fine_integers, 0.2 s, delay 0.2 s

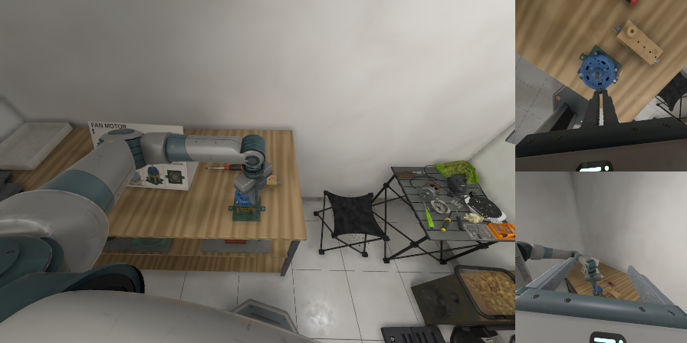R 442 -312 1435, 35 93 -7, 89 -36 -27, 128. L 505 144 994, 0 0 -100, 86 -51 0, 8. Base. Head 16 51. Camera 129 20 1644, 61 18 -77, 28 -96 0
44216,-31205,143481,-16050,-8130,-12368,12800,50462,14375,99402,-27243,-15605,-83,791,0,0,0,2829,8831

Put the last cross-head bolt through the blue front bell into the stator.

44205,-31203,143487,-16061,-8141,-12366,12800,50431,14354,99102,-27247,-15607,-85,0,-1,2,0,2854,8830
